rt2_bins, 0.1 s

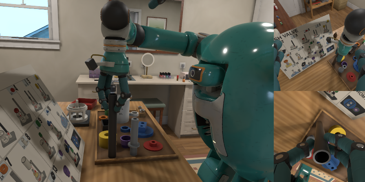R 458 80 168, 0 0 -100, 62 -79 0, 14, tips 0 -15 145, 12 16 146, -12 16 146. L 425 231 425, 70 -45 -56, -57 -82 -4, 126, tips 0 75 145, 12 -74 147, -12 -74 147. Base. Camera 495 589 333, -19 -95 -23, -98 18 5

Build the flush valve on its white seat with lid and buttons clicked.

0 128 128 132 128 128 128 255 128 128 128 128 128 128 128 128 128 128 128 128 128 128 128 0 128 128 128 128 128 128 128 128 128 128 128 128
